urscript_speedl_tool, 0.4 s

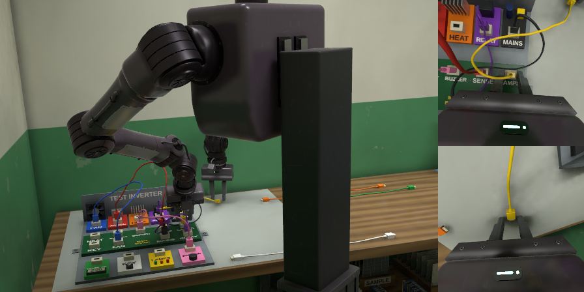R -28 581 1665, -1 100 8, -99 -2 14, 30. L -134 549 1404, -10 89 45, 98 0 21, 28. Base. Camera 1442, -1 23 97, 100 5 0

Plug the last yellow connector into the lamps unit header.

speedl(in_tool([0.000, -0.001, 0.011, -0.01, 0.00, 0.01]), a=5) # right
rq_move(255) # right
speedl(in_tool([0.000, 0.000, 0.000, 0.00, 0.00, 0.00]), a=5) # left
rq_move(191) # left
set_base([0.000, 0.000, 0.000])
